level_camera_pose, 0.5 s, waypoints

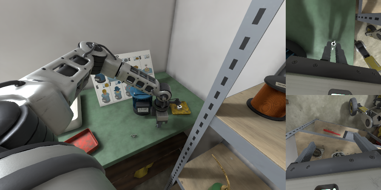R 338 472 -394, 0 100 0, -78 0 63, 110. L 83 489 366, 0 100 0, 4 0 -100, 14. Base. Head 39 39. Camera 519, 0 63 78, 100 0 0
R584618151500600500422500563110 L521622341500600500504500400014 B500500500 E500500

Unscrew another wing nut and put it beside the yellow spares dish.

L520585353497600496467496406014
